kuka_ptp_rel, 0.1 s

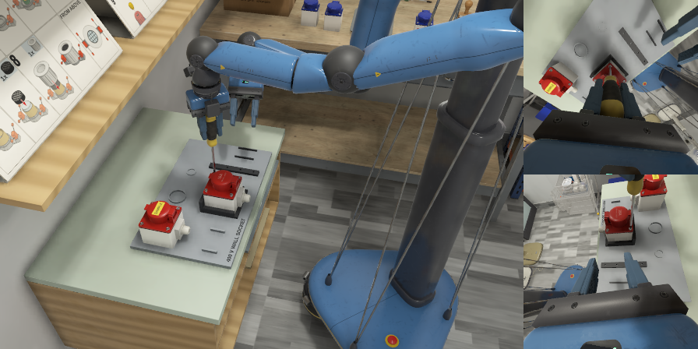R joints 46 -2 107 52 -108 93, 412 -314 163, 43 64 -64, 83 -55 0, 47. L joints -45 58 36 0 -94 130, 536 -243 227, 0 0 -100, -100 10 0, 30. Torso joints 845. Base. Camera 868 694 1025, -33 -64 -69, -89 46 -1

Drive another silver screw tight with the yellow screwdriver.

R: PTP_REL {A1 0.01, A2 -0.03, A3 0.05, A4 0.01, A5 -0.01, A6 0.00}
L: PTP_REL {A1 0.00, A2 -0.37, A3 0.77, A4 -0.03, A5 -0.31, A6 -11.85}
L: GRIP(0.0)
